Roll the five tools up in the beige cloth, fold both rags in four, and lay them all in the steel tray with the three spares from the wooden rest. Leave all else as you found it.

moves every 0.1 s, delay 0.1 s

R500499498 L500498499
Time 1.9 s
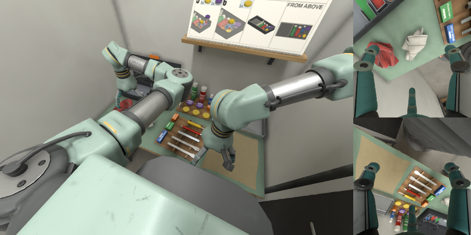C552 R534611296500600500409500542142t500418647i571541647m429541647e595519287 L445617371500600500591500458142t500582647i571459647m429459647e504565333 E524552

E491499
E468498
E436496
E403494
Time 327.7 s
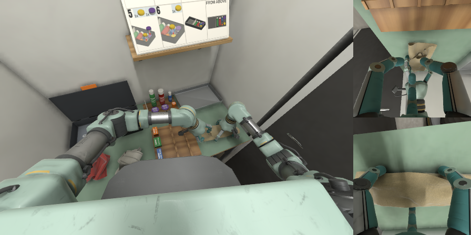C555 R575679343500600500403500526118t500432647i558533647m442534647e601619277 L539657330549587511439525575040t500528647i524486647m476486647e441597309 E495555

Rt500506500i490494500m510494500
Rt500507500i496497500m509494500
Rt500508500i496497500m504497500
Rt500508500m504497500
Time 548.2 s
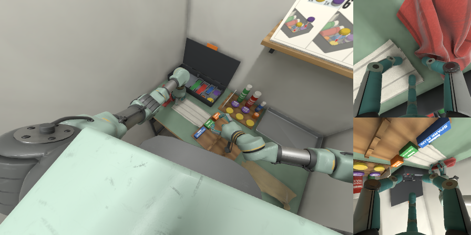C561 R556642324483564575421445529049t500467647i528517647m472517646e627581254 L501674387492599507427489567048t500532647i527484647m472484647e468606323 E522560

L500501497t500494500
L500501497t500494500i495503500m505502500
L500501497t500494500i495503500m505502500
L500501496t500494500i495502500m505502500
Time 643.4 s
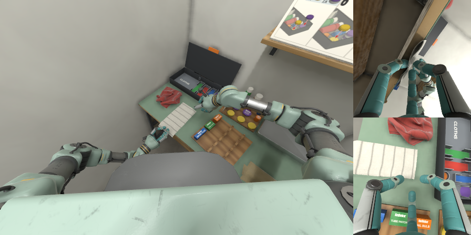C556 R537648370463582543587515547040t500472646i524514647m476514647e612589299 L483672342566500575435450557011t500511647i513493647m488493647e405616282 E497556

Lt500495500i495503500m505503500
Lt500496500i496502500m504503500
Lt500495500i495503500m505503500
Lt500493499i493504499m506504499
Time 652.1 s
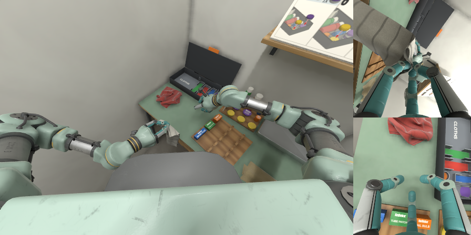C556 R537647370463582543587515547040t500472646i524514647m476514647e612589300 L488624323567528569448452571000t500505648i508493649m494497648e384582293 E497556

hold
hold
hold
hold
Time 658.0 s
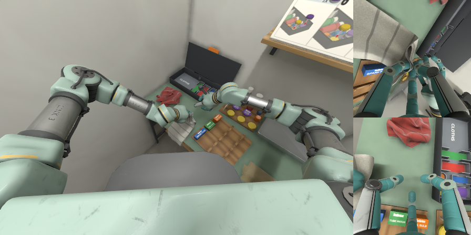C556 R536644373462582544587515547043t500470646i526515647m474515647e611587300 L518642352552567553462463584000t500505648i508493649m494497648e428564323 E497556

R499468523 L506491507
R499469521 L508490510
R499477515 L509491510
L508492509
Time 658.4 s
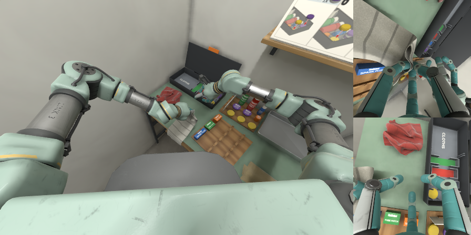C556 R536633381462582543587515547044t500470646i526515647m474515647e609581306 L521639356552567553462463584000t500505648i508493649m494497648e431561323 E497556

L505496506
L502501502
L499509498
L497514496
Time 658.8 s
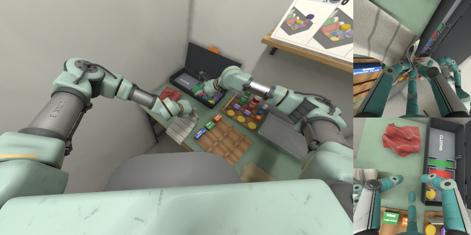C556 R536632382462582543587515547044t500470646i526515647m474515647e609580306 L522639358552567553462463584000t500505648i508493649m494497648e433560324 E497556

L496511497
L497506497
hold
hold
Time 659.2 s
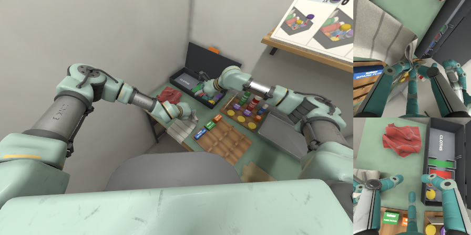C556 R536632382462582543587515547044t500470646i526515647m474515647e609580306 L521642357552567553462463584000t500505648i508493649m494497648e432564323 E497556

hold
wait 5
L497505497
L494511495
L491516493
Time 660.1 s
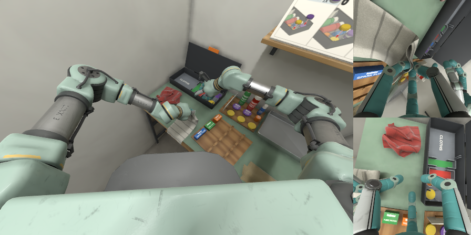C556 R536632382462582543587515547044t500470646i526515647m474515647e609580306 L521644356552567553462463584000t500505648i508493649m494497648e432565323 E497556

L488516491
L486514488
L485513485
L483511483
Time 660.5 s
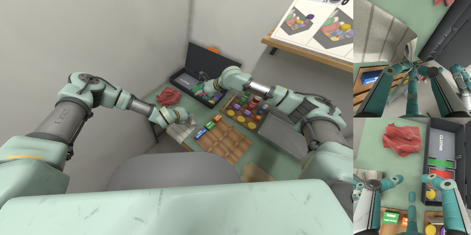C556 R536632382462582543587515547044t500470646i526515647m474515647e609580306 L517649353552567553462463584000t500505648i508493649m494497648e428571321 E497556

L482511481
L480510480501500498500
L478511478503500497500
L477511477504500496500
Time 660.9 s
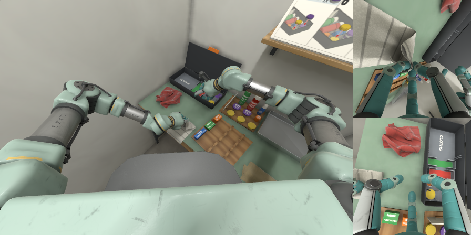C556 R536632382462582543587515547044t500470646i526515647m474515647e609580306 L511653347553566554461462584000t500505648i508493649m494497648e421577318 E497556

L477511477504500496500
L478511477505500495500
L479512477506500494500
L480513478507500494500e474528474
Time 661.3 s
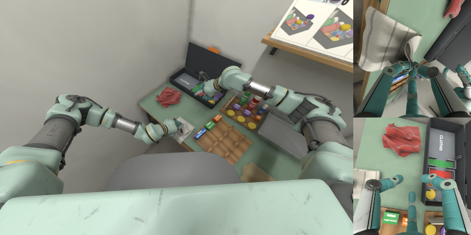C556 R537632382462582543587515547044t500470646i526515647m474515647e609580306 L505657341555561557459460582000t500505648i508493649m494497648e413583312 E497556

L482514480507500494500
L484514483506500494500
L486514485505500495500
L488514488505500495500
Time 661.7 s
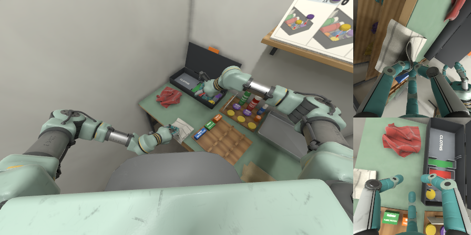C556 R537632382462582543587515547044t500470646i526515647m474515647e609580306 L499661335559553561457457579000t500505648i508493649m494497648e405593304 E497556

L491513490504500495500
L493510493503500497500
hold
hold
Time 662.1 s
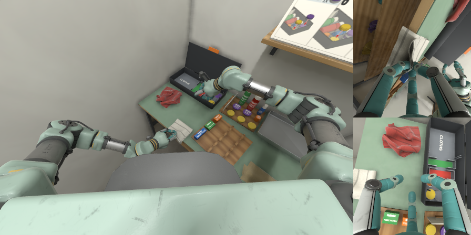C556 R537632382463582543587515547044t500470646i526515647m474515647e609580307 L496665333561548563455456578000t500505648i508493649m494497648e402599297 E497556

hold
hold
hold
L498501498502500498500
L496504496505500496500
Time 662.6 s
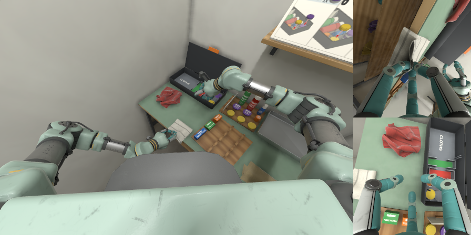C556 R537632382462582543587515547044t500470646i526515647m474515647e609580307 L496666332562547563454456577000t500505648i508493649m494497648e401600296 E497556

L495506494506500494500
L495506493506500494500
L496504495505500495500
hold
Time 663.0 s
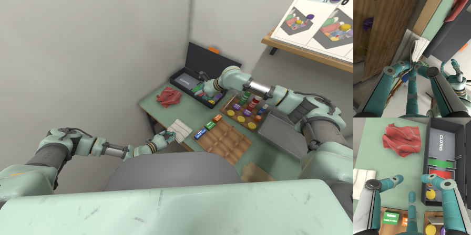C556 R537632382462582543587515547044t500470646i526515647m474515647e609580307 L495668331564540566452454575000t500505648i508493649m494497648e400604292 E497556

L499500498
hold
hold
hold
Lt500472480i466522469m533518470
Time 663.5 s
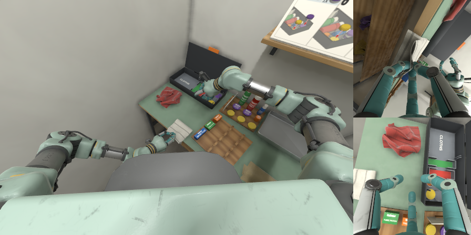C556 R537632382463582543587515547044t500470646i526515647m474515647e609580307 L495668331565537566451453574000t500505648i508493649m494497648e399605290 E497556

Lt500487490i480514484m518510485
L499499498t500505497i499503495m499499496
Lt500512499i506498498m492494499
Lt500512499i507497498m491492499
Lt500510500i507497499m491492500
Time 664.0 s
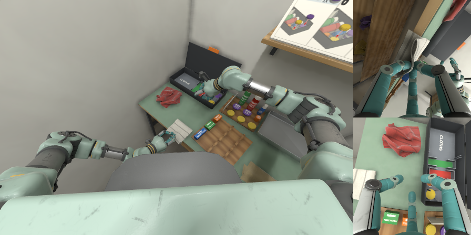C556 R537632382462582543587515547044t500470646i526515647m474515647e609580307 L495668331565537566451454574012t500515646i512493646m489494646e399605290 E497556

Lt500503500i503499500m496497500
Lm499500501
Lt500498501
L499498499
Lt500499500
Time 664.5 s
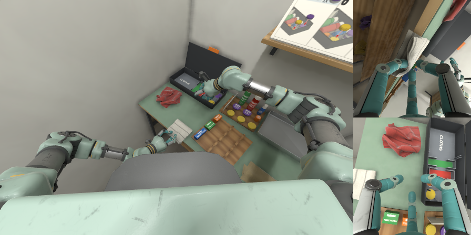C556 R537632382463582543587515547044t500470646i526515647m474515647e609580307 L494668331565537566451454574019t500517647i515491646m485491647e399605289 E497556

L499498498
L497498497
L495497494
L492497492
L491497490
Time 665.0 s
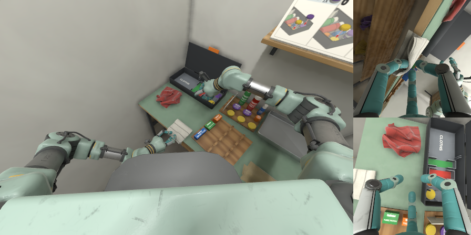C556 R537632382462582543587515547044t500470646i526515647m474515647e609580307 L493668330565537566451454574019t500517647i515491646m485491647e398605289 E497556

L490496490t500509500i507496500m493496500
L488492489t500511500i509495500m491495500
L485489489
L484488489m495497500
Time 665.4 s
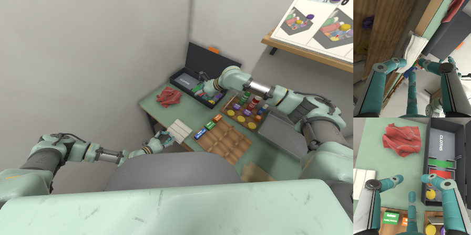C556 R537632382462582543587515547044t500470646i526515647m474515647e609580307 L489666326565537566451454574036t500526647i522487646m478487647e394604286 E497556

L486489491500500500500e487489497
hold
L496496497
hold
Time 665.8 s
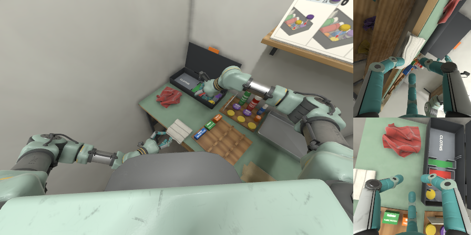C556 R537632382463582544587515547044t500470646i526515647m474515647e609580307 L486664324565537566451454574040t500528647i524486646m476486647e390601285 E497556

hold
hold
B503502504
B513508515
B525516528
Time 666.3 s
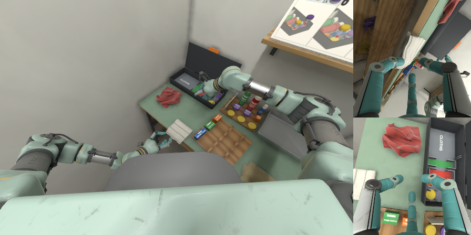C556 R536632382462582543587515547044t500470646i526515647m474515647e608581307 L485663324565537567451454574040t500528647i524486646m476486647e390601285 E497556

B533522537
B534523539
B528519532
B517511519
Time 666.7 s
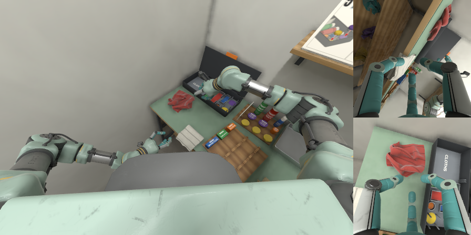C556 R527635386461582542586515549044t500470646i526515647m474515647e601583312 L478666327563538568449454573040t500528647i524486646m476486647e383603285 E497556

hold
hold
hold
hold
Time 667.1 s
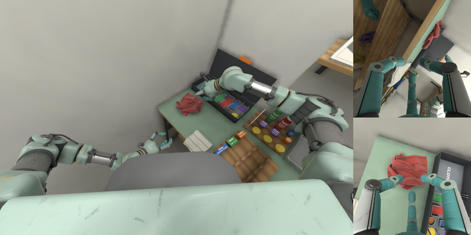C556 R538631381463582544587515547044t500470646i526515647m474515647e611580306 L487663323565537566451453574040t500528647i524486646m476486647e391601285 E497556

hold
hold
hold
hold
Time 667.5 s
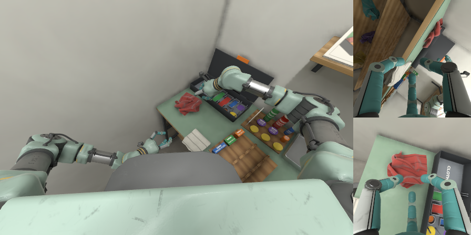C557 R533633380462582543587515547044t500470646i526515647m474515647e606581305 L483664322565538566451454574040t500528647i524486646m476486647e388601282 E497556

hold
hold
hold
hold
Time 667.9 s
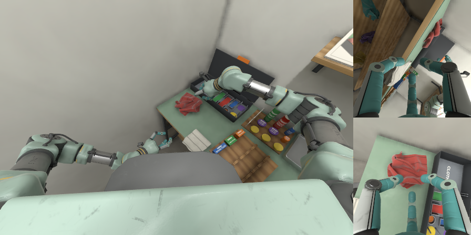C556 R537632379463582544587515547044t500470646i526515647m474515647e609580304 L486663321565537566451454574040t500528647i524486646m476486647e390601282 E497556

hold
R492509495498497494500t500495501i504503500m496503500
R485520490496494487500
R479529486495492482500t500496500m496502500
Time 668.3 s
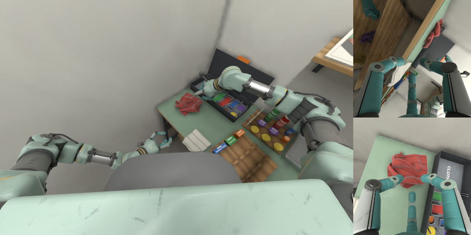C556 R536633379463583543587514547045t500469646i527515647m473515647e608580304 L486663321565537566451454574040t500528647i524486646m476486647e390601282 E497556

R477532486494492480500
R476533486494492480500
R476533486494491480500
R478533487493491480500
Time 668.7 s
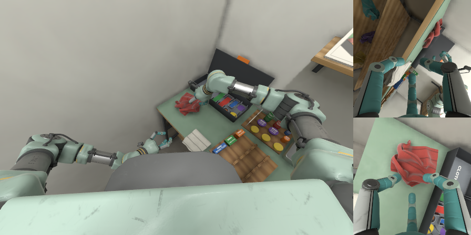C556 R529643375478591534584500555053t500465646i530518647m470517647e598582311 L486663321565537566451454574040t500528647i524486646m476486647e390601282 E497556

R481532489494492481500
R485530493496494487500
R490529497
R494528501499499497500
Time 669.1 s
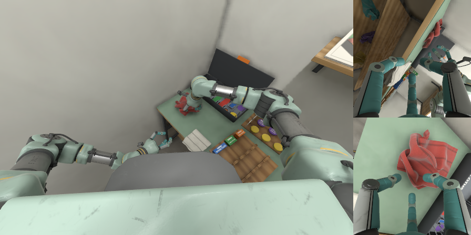C556 R523655371495596527577487563053t500465646i530518647m470517647e584584316 L486663321565537566451454574040t500528647i524486646m476486647e390601282 E497556

R497527504
R499523505
R500519504
R500512502
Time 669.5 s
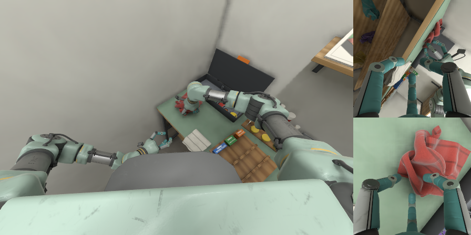C556 R522664372497597525576486563053t500465646i530518647m470517647e578589316 L486663321565537566451454574040t500528647i524486646m476486647e390601282 E497556

hold
hold
Rt500504500i496498500m504498500
Ri496497500m505497500
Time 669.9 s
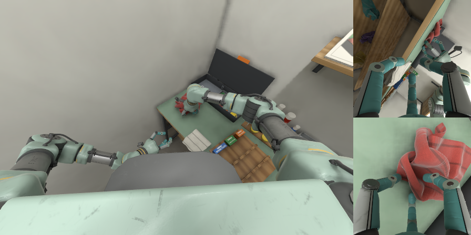C556 R522667373497597526576486563053t500465646i530518647m470517647e577591315 L486663321565537566451454574040t500528647i524486646m476486647e390601282 E497556

Rt500504500i496497500
Rt500504500i496497500m505497500
Rt500504500i496497500m505497500
Rt500504500i495498500m505497500
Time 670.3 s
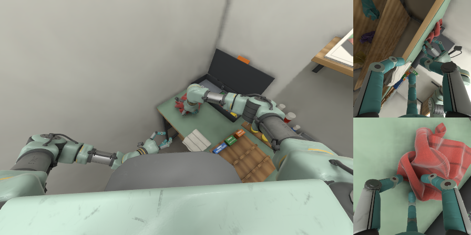C556 R522667373497597526576486563043t500470646i526515647m475515647e577591315 L486663321565537566451454574040t500528647i524486646m476486647e390601282 E497556

Rt500504500i495498500m505497500
Rt500504500i495498500m505497500
Rt500504500i496497500m505497500
Rt500504500i496497500m505497500
